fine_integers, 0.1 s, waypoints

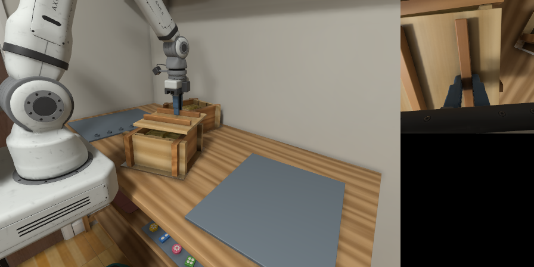R 476 12 187, 1 -1 -100, 92 39 0, 16. Base. Camera -15 -554 413, 68 62 -39, 68 -73 2
47576,1220,18720,17235,26163,-17,1551,0,0,0

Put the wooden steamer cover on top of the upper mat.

46254,4314,17638,16896,26484,9,4,-1,-1,-1
